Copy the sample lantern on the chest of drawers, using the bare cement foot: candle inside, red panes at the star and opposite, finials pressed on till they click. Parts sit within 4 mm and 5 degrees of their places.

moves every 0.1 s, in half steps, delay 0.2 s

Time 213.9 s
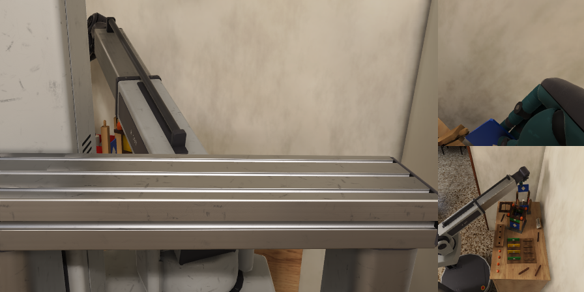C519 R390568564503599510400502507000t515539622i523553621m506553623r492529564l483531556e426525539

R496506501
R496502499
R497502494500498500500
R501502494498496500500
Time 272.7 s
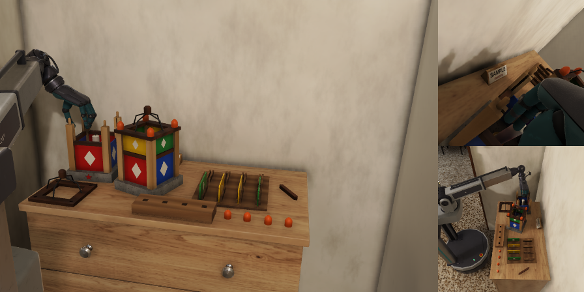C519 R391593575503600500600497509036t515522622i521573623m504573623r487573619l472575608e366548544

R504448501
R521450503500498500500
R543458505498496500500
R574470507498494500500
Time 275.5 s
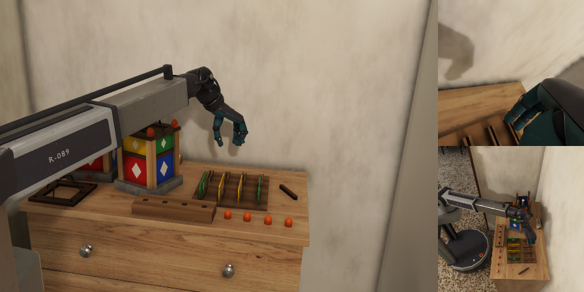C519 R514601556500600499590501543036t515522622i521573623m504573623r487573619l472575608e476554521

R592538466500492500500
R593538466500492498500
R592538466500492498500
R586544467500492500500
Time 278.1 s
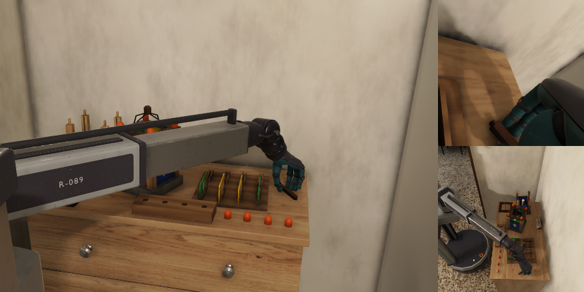C519 R556630540500600499583500555019t515531622i521566623m504562623r487566619l472565608e515579506

Rt500504500i500495500m500494500r500496500l500496500
Rt500500499i500496499m500499499r500496500l500495500
Rt500499499i500495499r500496500l500495499
Rt501508497i500498499m501496498r500494500
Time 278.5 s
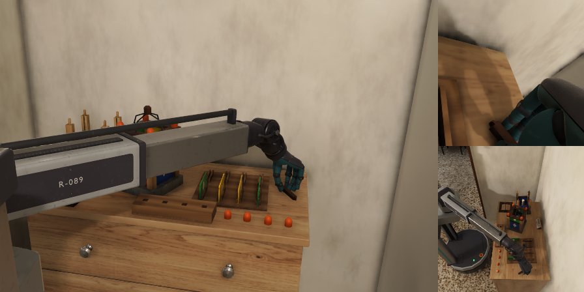C519 R556630540500600499583500555010t515534623i521562623m503557624r487561619l473560608e515579506

Rt502515495i500497499m501494498r500494500
Rt502520493i500494499m501493498l500499500
Ri500493498
R498498502t501516494i500491498m500492497r501498499
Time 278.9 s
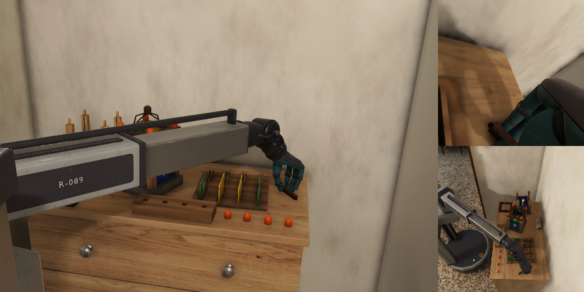C519 R556630540500600499583500555008t515535622i521560622m504556623r487554619l473555607e515580506

R496482503r501497499
R491462506
R470446515498504500500
R446438526498506500500
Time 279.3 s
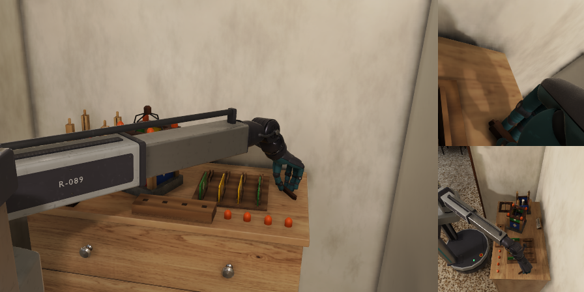C519 R556629540500600499583500555007t516536622i521560622m504556624r488553619l472554607e515578506

R427438533498508500500
R419440536498508500500
R417444537496508501500
R415444539496508501500
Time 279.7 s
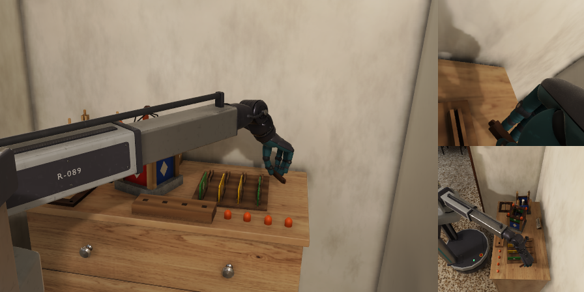C519 R548618544500600498585501553007t516536622i521560622m504556624r488553619l472554607e505568511

R415446539496508499500
R415446539498508498500
R415448537498508500500
R415448537496508501500
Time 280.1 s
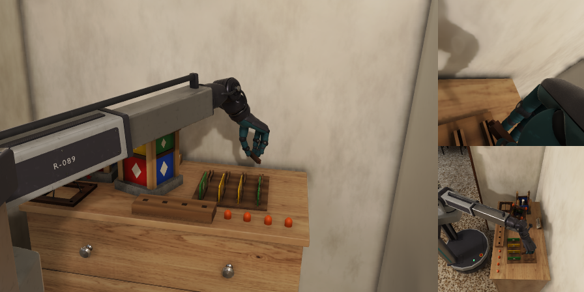C519 R528605552500600496588502547007t516536622i521560622m504556624r488553619l472554607e489557519

R413448537496508501500
R413448535498510500500
R411450536498510500500
R411450536496508501500
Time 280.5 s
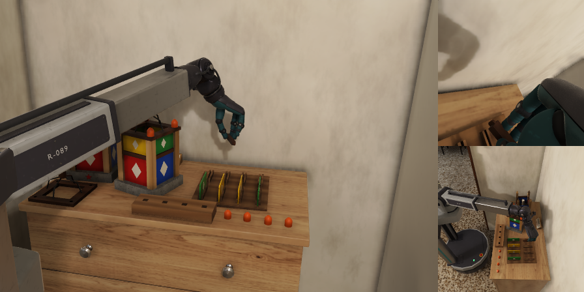C519 R510593560500600494591502541007t516536622i521560622m504556624r488553619l472554607e472547527

R410452534496508501500
R410454532498510500500t499516494i499493498
R408458530498510500500
R405460529498508500500
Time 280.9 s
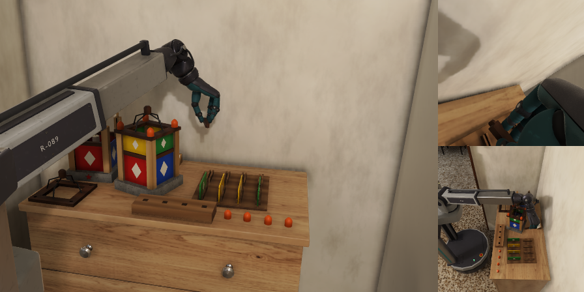C519 R491583567500600492594502534007t516536622i521560622m504556624r488553619l472554607e455538536

R403466525498508500500
R400472521498510500500
R398478518498510500500
R397486514498510500500
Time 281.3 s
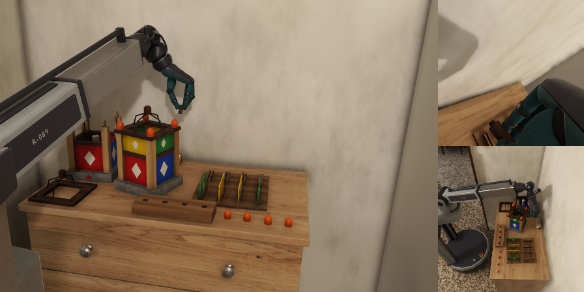C519 R471574572500600491596502528007t515536622i520560622m504556624r488552619l472554607e437531542

R396494508498510500500
R395500502500510500500
R396506496500510500500
R397512493500510500500
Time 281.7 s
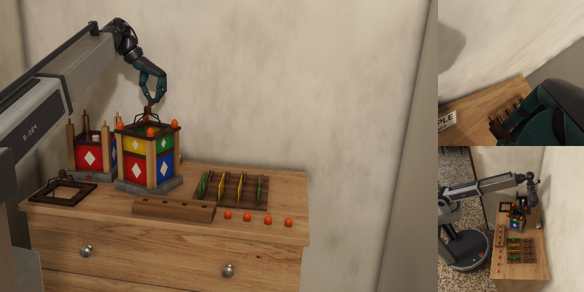C519 R448571575500600491598502520007t515536622i520560622m504556624r488552619l472554607e417528547

R403522490500510500500
R415530488500508500500
R443536490500506500500
R473536495
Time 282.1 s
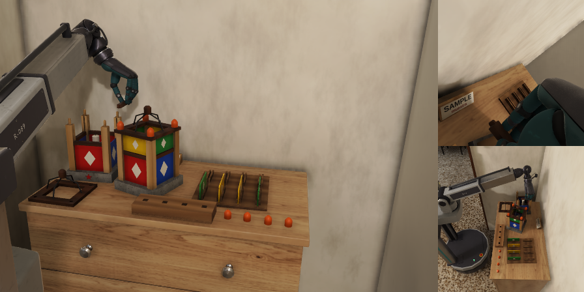C519 R427573573501600491599501512007t515536622i520560622m504556624r488552619l472554607e397530546

R494522499
R500508502
hold
hold
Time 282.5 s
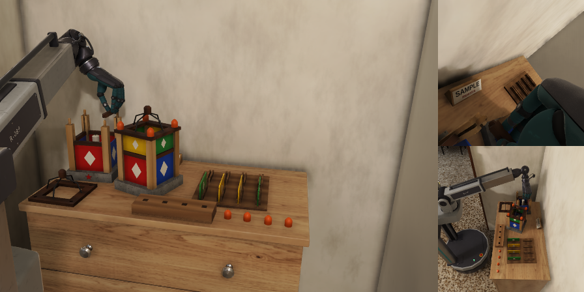C519 R418580571501600492600500510007t515536622i520560622m504556624r488552619l472554607e390536545

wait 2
R502500500
R504502499
hold
R502500502
hold
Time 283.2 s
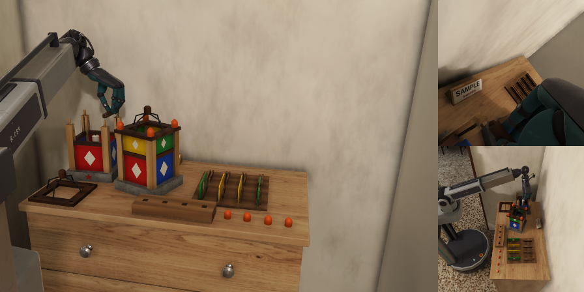C519 R419580571500600491600500510007t515536622i520560622m504556624r488552619l472554607e390536545

hold
R502502500
R502506500
R500510500498498498500
R500510500
